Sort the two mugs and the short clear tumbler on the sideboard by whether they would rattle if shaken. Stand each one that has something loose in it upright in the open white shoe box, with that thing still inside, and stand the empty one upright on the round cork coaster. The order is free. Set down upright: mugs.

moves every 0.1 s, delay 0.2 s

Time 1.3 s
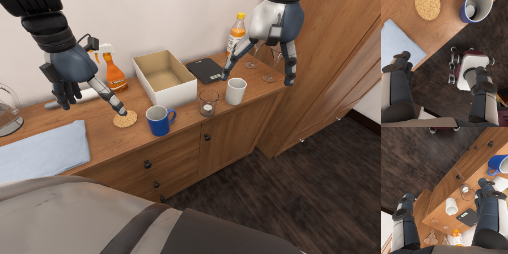C550 R540555338500600500404500527126t500425645i523574647m500574647r477574647e581480272 L440570327500600500596500473126t500576645i523426647m500426647r477426647e472463274

hold
L501501501
L503505503501502498500
L507511508503506496500
L512517513504509494500
L518523517506511492500
L524527520509512490500e465501522
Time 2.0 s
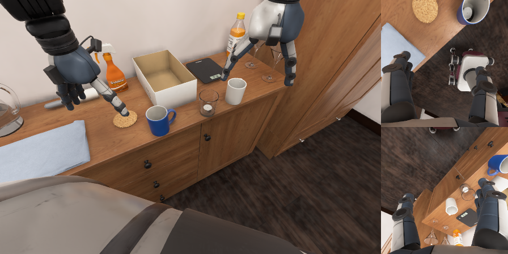C550 R540555338500600500404500527126t500425645i523574647m500574647r477574647e581480272 L441572329502600502595498469126t500576645i523426647m500426647r477426647e470462275

L528527522511513489500e459503524
L530526522512513489500e451506526
L532524522514512490500e444510526
L531520521515509491500e440515525
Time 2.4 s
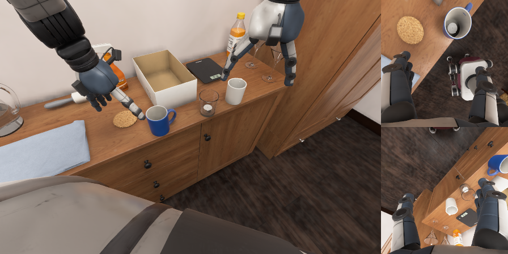C550 R540554338500600500404500527126t500425645i523574647m500574647r477574647e581480271 L451583337516598511587491452126t500576645i523426647m500426647r477426647e456463285

L528515520514507492500e438520523
L523510517512505494500
L517506514511503497500
L512503511509502499500e442530512
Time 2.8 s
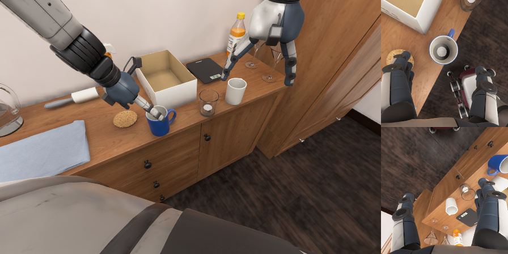C550 R540554338500600500404500527126t500425645i523574647m500574647r477574647e581480271 L463591346530592525579491440126t500576645i523426647m500426647r477426647e433469295

L507500508506501499500e447531508
L502500505504500500500e454530505
L499499503502500501500e463527502
L498499501501500501500e472521500
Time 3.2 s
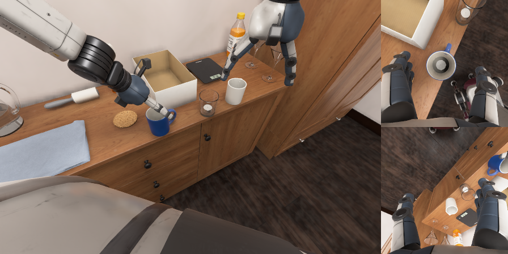C550 R540554338500600500404500527126t500425645i523574647m500574647r477574647e581479271 L470593352534587536576497435126t500576645i523426647m500426647r477426647e411480300

L498499500e480515499
L499499500500500501500e489509500
Le496503500
L500500501500500500500
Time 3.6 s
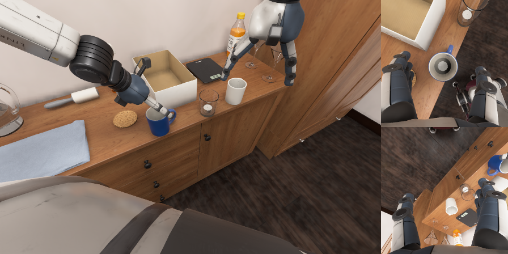C550 R540554338500600500404500527126t500425645i523574647m500574647r477574647e581480271 L469593352533586538576500435126t500576645i523426647m500426647r477426647e398490300

hold
hold
hold
hold
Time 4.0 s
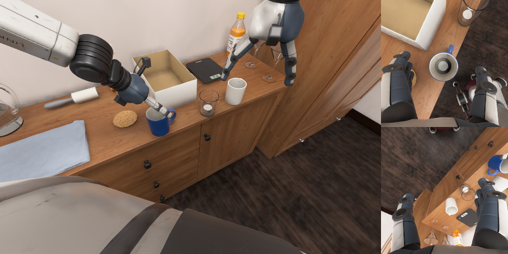C550 R540554337500600500404500527126t500425645i523574647m500574647r477574647e581479271 L469593353533587538576500435126t500576645i523426647m500426647r477426647e397490300

L500506500t500492500i500509500m500509500r500509500
L499511499t500488500i500512500m500512500r500512500
L499514500t500488500i500511500m500511500r500511500
L499514500t500492500i500501500m500501500r500501500
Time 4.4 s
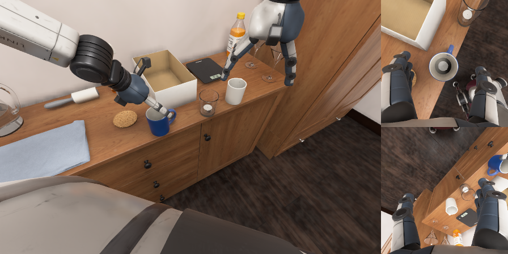C550 R540554338500600500404500527126t500425645i523574647m500574647r477574647e581480271 L469594353533587538576500435126t500574645i523428647m500428647r477428647e397491301

L500515500t500497501i500501500m500501500r500501500
L500517500t500503500i500503500m500503500r500503500
L499521500t500500499
L499523500t500498499
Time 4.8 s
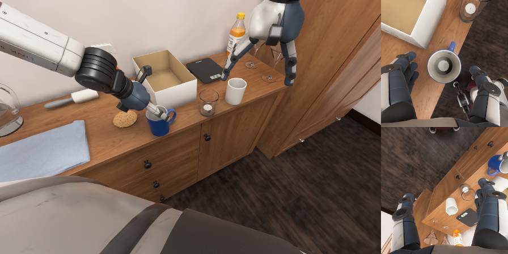C550 R540554337500600500404500527126t500425645i523574647m500574647r477574647e581480271 L468599352533587538576500435109t500563646i523436647m500436647r477436647e396497304

L500520500i500499500m500499500r500499500
L500514500t500492501i500504500m500504500r500504500
L500508500t500498500i500501500m500501500r500501500
Lt500496501i500503500m500503500r500503500
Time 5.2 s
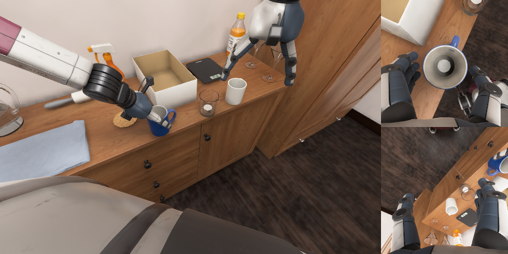C550 R540554337500600500404500527126t500425645i523574647m500574647r477574647e581479271 L469609352533587538576500435105t500562645i523440647m500440647r477440647e395505308

Lt500490501i500506501m500506501r500506501
Lt500501500i500499500m500499500r500499500
Lt500503499
hold
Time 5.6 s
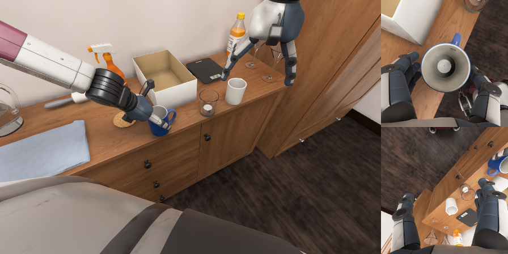C550 R540554338500600500404500527126t500425645i523574647m500574647r477574647e581479271 L468611353533587538576500435097t500558646i523443647m500443647r477443647e394507309

Lt500495499i500508499m500508499r500508499
Lt500488499i500511499m500511499r500511499
Li500511500m500511500r500511500
Lt500491500i500512500m500512500r500512500
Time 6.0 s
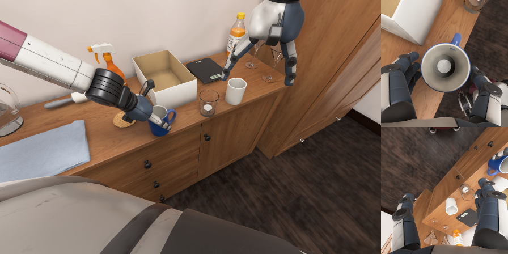C550 R540554338500600500404500527126t500425645i523574647m500574647r477574647e581480271 L468611353533587538576500435099t500559645i523443647m500443647r477443647e394507309

Li500513500m500513500r500513500
Lt500496500i500512500m500512500r500512500
Lt500502500i500501500m500501500r500501500
Lt500492500i500501500m500504500r500501500
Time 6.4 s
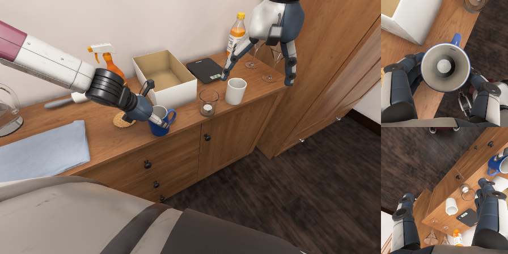C550 R540554338500600500404500527126t500425645i523574647m500574647r477574647e581480271 L468611353533587538576500435075t500549645i523458647m500456647r477458647e394507309

Lt500482499i500505499m500508499r500505499
Lt500478498i500508499m500511499r500508499
L500495500t500476497i500514498m500517498r500512498
L500487500t500476497i500515498m500518498r500512499
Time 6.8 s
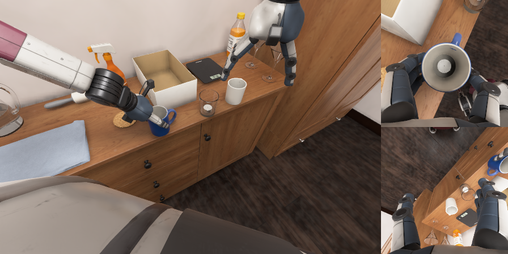C550 R540554338500600500404500527126t500425645i523574647m500574647r477574647e581480271 L468611353533587538576500435074t500549645i523459647m500457647r477461647e394507309

L500475500i500516498
L500465499i500515498m500518498e505468484
L500463500e506467482
L500471500e507473485
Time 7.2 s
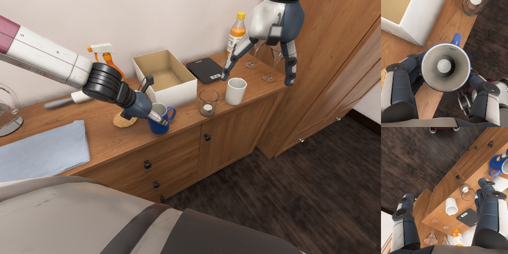C550 R540554337500600500404500527126t500425645i523574647m500574647r477574647e581479271 L468606352533587538576500435072t500547645i523460646m500457647r477463646e395502307

L500482500e507482490
hold
L500497500
hold
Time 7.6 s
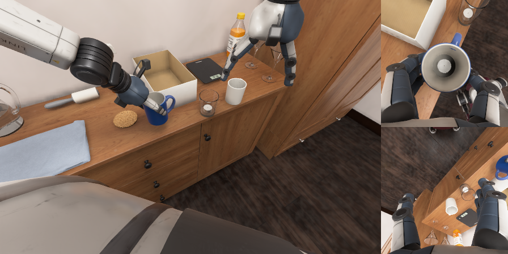C550 R540555338500600500404500527126t500425645i523574647m500574647r477574647e581480272 L468594353533587538576500435072t500547645i523460646m500457647r477464647e398491301

hold
hold
L500490501
L500479503
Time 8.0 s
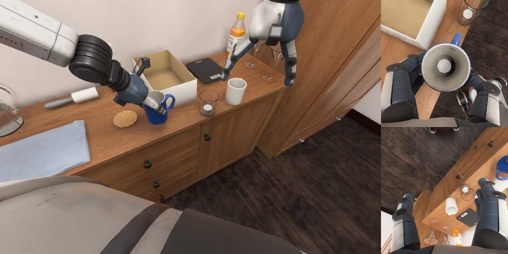C550 R540554338500600500404500527126t500425645i523574647m500574647r477574647e581479271 L468593352533587538576500435072t500547645i523460646m500457647r477464647e398490300

L500467510500497500500
L500462519500492500500
L500467531500487500500
L499476538500484500500
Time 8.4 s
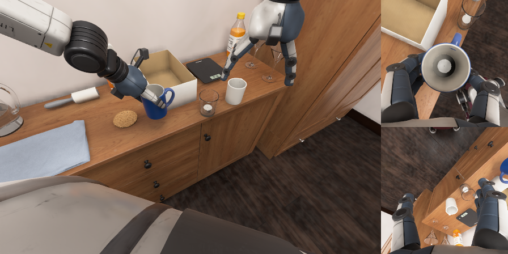C550 R540554338500600500404500527126t500425645i523574647m500574647r477574647e581480271 L468585354532587538577500436072t500547645i523460646m500457647r477464647e400484296

L499486540500482500500
L499492539501481500500
L499497537501481500500
L500499536501481500500
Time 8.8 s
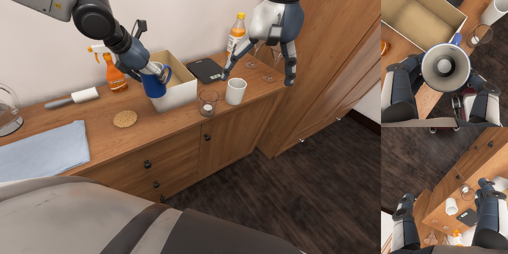C550 R540554338500600500404500527126t500425645i523574647m500574647r477574647e581479271 L468575369523587544589500454072t500547645i523460646m500457647r477464647e406481297

L500501536501481500500
L499502535501481500500
L499503534501482500500
L499504534500482500500
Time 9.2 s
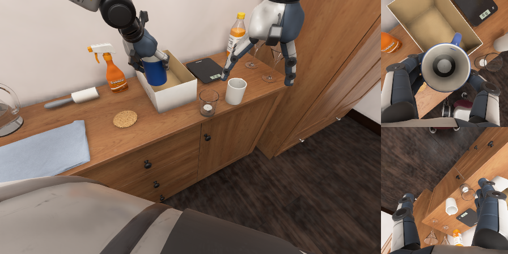C550 R540554338500600500404500527126t500425645i523574647m500574647r477574647e581479271 L467574383511587548597500477072t500547645i523460646m500457647r477464647e419481305

L499507534500481500500
L499509535501481500500
L499513535501481501500
L499518534501482501500e533530521
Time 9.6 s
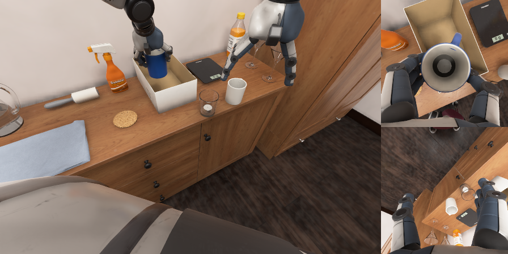C550 R540554338500600500404500527126t500425645i523574647m500574647r477574647e581479271 L466577400496587549600500508072t500547645i523460646m500457647r477464647e430487313

L500527531501482500500e533537521
L500535529501482500500e530546521
L499541522501486500500e526548519
L499547514501491500500
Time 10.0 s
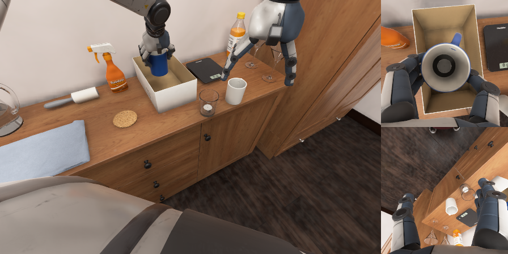C550 R540555337500600500404500527126t500425645i523574647m500574647r477574647e581479271 L466585414483587546594500535072t500547645i523460646m500457647r477464647e443500323

L500540508
L499531502501499501500
L499520500
L500514499
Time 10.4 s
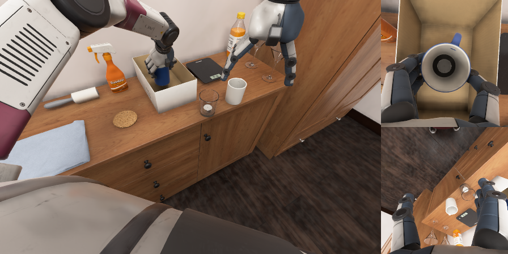C550 R540555338500600500404500527126t500425645i523574647m500574647r477574647e581479271 L466603421476587543587500549072t500547645i523460646m500457647r477464647e452519329

L500506500
hold
hold
hold
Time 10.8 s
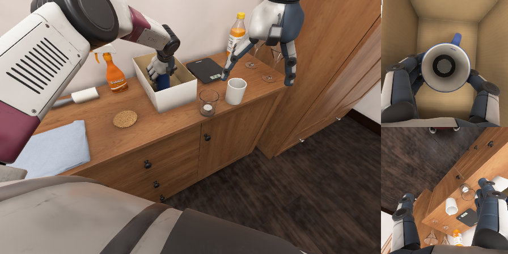C550 R540555338500600500404500527126t500425645i523574647m500574647r477574647e581480271 L465610421476587544587500549072t500547645i523460646m500457647r477464647e453524330

L500501500t500488499i500507499m500509499r500506499
Lt500501500i500501500m500501500r500501500
Lt500501500i500498500m500498500r500498500
L500501500t500502500i500497500m500497500r500497500
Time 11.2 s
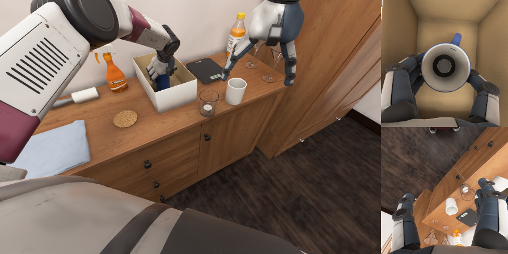C550 R540555338500600500404500527126t500425645i523574647m500574647r477574647e581480272 L465610421476587544587500549072t500547645i523460646m500457647r477464647e453524330

Lt500503500i500496500m500496500r500496500
Lt500508500i500489500m500492500r500488500
Lt500514500i500483500m500486500r500480500
Lt500512500m500488500
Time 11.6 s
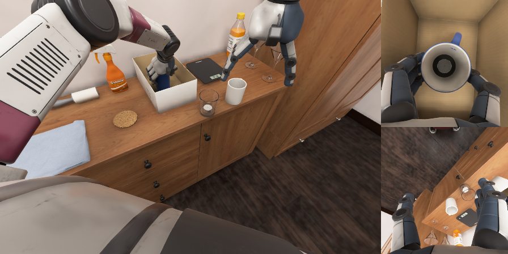C550 R540555338500600500404500527126t500425645i523574647m500574647r477574647e581480272 L465610421476587544587500549078t500550645i523457647m500454647r477460647e453524330

Lt500507500
Lt500502500
Li500499500
hold
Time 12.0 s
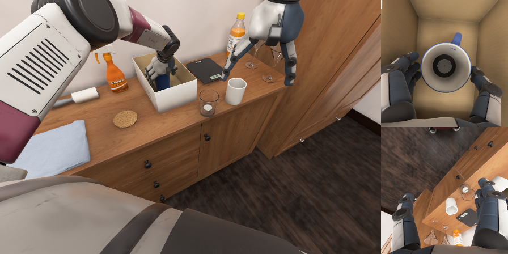C550 R540555338500600500404500527126t500425645i523574647m500574647r477574647e581480272 L465610421475587544587500549102t500561645i523441647m500442647r477442647e453524330

hold
hold
R503500497 L500495500
R508500493 L500486500
R515500486 L501473499
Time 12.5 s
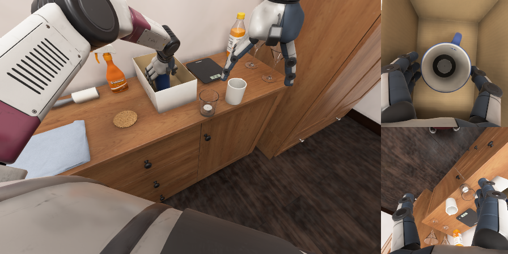C550 R540555338500600500404500527126t500425645i523574647m500574647r477574647e581480272 L465610421475587544587500549102t500561645i523441647m500441647r477441647e453524330

R522500479 L503461497499500499500
R526499476 L512459490498502499500
R526499476 L525467480496504498500e503469490
R523500479 L535478472494505497500
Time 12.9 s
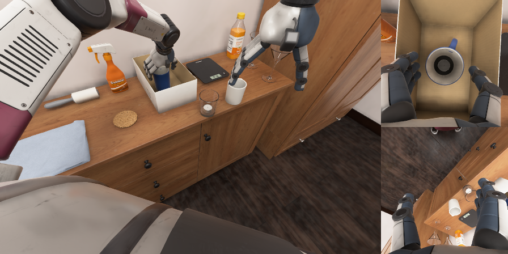C550 R546555332500600500404500527126t500425645i523574647m500574647r477574647e587477266 L466600421476587543587500549102t500561645i523441647m500441647r477441647e451517328

R517501484 L540487469493505497500
R510500491 L541492468493506497500
R504500496 L541495468493507497500
L542496467492507497500
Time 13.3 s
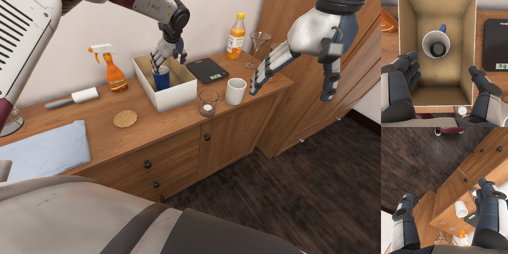C550 R555555324500600500404500527126t500425645i523574647m500574647r477574647e596475258 L479589410482590539590500543102t500561645i523441647m500441647r477441647e453506325

L542497467492507497500
L541499467492506497500e515496496
L542501468492506497500e517498495
L540506469493506498500
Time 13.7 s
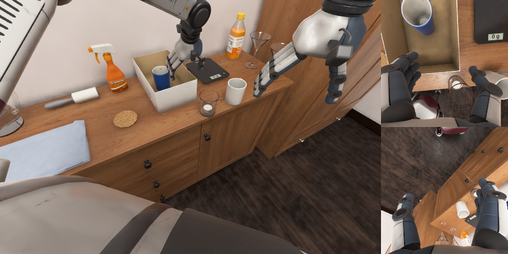C550 R557555322500600500404500527126t500425645i523574647m500574647r477574647e597475257 L497587396489595530594500533102t500561645i523441647m500441647r477441647e457501322

L537513471494505498500
L528518478496503499500
L516519488
L507515494
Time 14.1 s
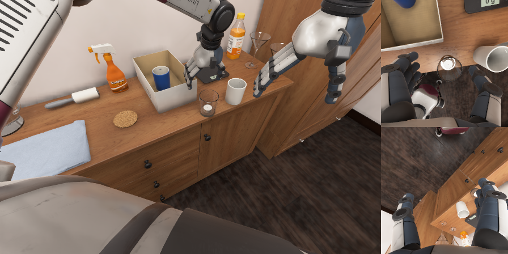C550 R557555323500600500404500527126t500425645i523574647m500574647r477574647e597475258 L514590383494597522597500525102t500561645i523441647m500441647r477441647e465502321

hold
hold
hold
hold
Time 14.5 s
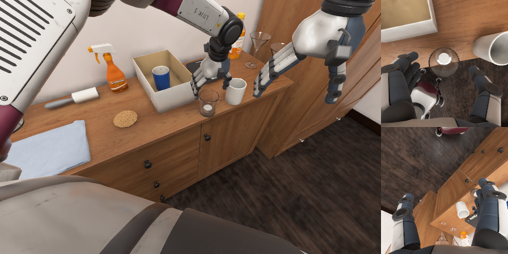C550 R557555323500600500404500527126t500425645i523574647m500574647r477574647e597475257 L519596379494598520597500524102t500561645i523441647m500441647r477441647e468505321

L500509500
L500519499
L500528499
L500532499
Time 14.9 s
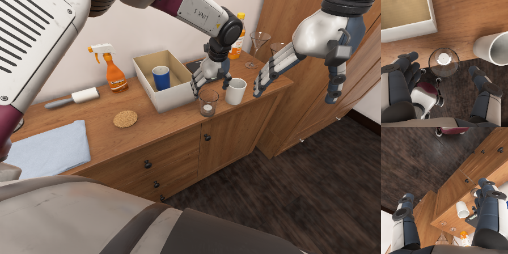C550 R557555323500600500404500527126t500425645i523574647m500574647r477574647e597475257 L519597380495598520597500525102t500561645i523441647m500441647r477441647e468505321

L500527499
L500519499e505508501
L500509500
L500503500
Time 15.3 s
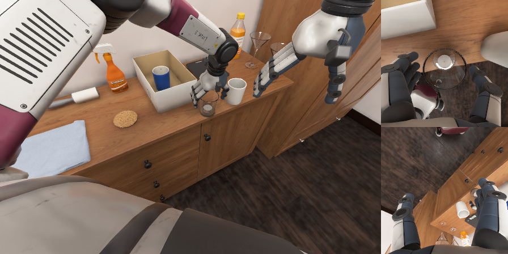C550 R557555323500600500404500527126t500425645i523574647m500574647r477574647e597475257 L519609379494598520597500525102t500561645i523441647m500441647r477441647e469512323

hold
hold
hold
Lt500491500i500508500m500508500r500508500
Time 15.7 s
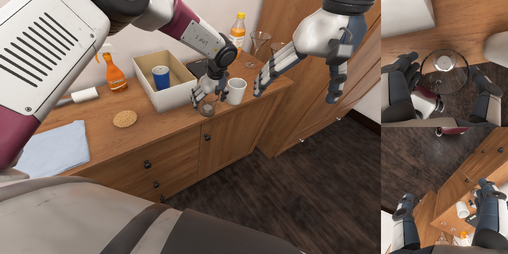C550 R557554322500600500404500527126t500425645i523574647m500574647r477574647e597475257 L519611379495598520597500525102t500561645i523441647m500441647r477441647e470512323

Lt500487500i500512500m500511500r500512500
Li500512500m500511500r500512500
Li500512500m500511500r500512500
Lt500496500i500512500m500512500r500512500
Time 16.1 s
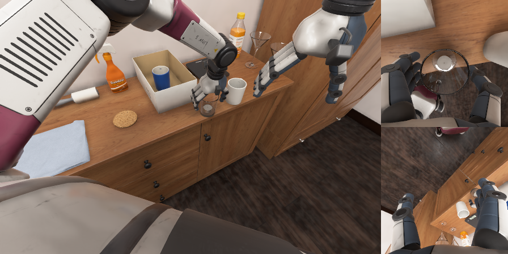C550 R557554322500600500404500527126t500425645i523574647m500574647r477574647e597475257 L519611379495598520597500524091t500556645i523447647m500447647r477447647e470512323

Lt500496500i500512500m500512500r500511500
Lt500494500i500505500m500499500r500505500
Lt500491500i500505500m500498500r500504500
Lt500495500m500504500r500503500
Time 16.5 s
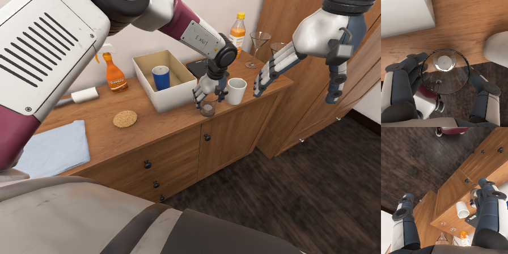C550 R557554322500600500404500527126t500425645i523574647m500574647r477574647e597475257 L519611379495598520597500524073t500549645i523460647m500458647r477461647e470512323

Lt500487499i500508499m500511499r500507499
Lt500480497i500513498m500516498r500511498
Lt500479497i500513498m500514498
L500495500t500476496i500516497m500517498r500512498
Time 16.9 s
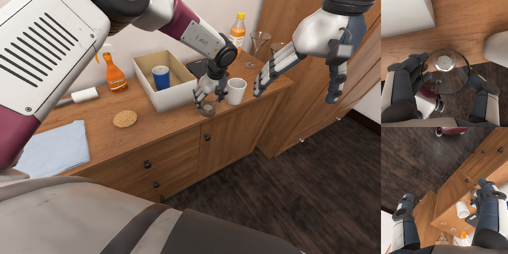C550 R557554322500600500404500527126t500425645i523574647m500574647r477574647e597475257 L519611379495598520597500524071t500546645i523462647m500457647r477464647e470512323

L500487500
L500475500
L500464500
L500463500
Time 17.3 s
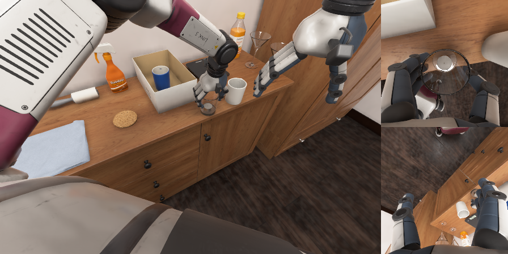C550 R557554322500600500404500527126t500425645i523574647m500574647r477574647e597475257 L519608378494598520597500524069t500545645i523463647m500459647r477466646e470511322

R500500500 L500471500
L500482500
hold
hold
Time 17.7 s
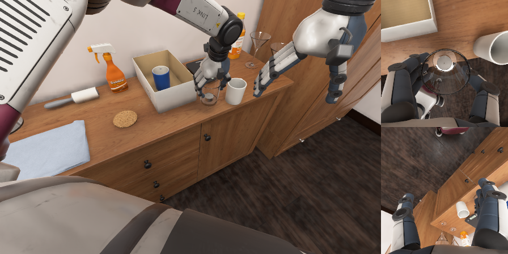C550 R557554322500600500404500527126t500425645i523574647m500574647r477574647e597475257 L519596379495598521597500524069t500545645i523464646m500459647r477466646e467504321

L500499500
hold
L500497500
L500489500
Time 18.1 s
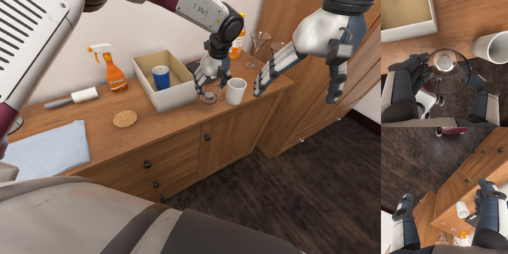C550 R557554322500600500404500527126t500425645i523574647m500574647r477574647e597475257 L519594379495598520597500525069t500545645i523464646m500459647r477466646e467503320

L499478500e499488495
L495465502
L489459505500499500500
L474466514500498500500
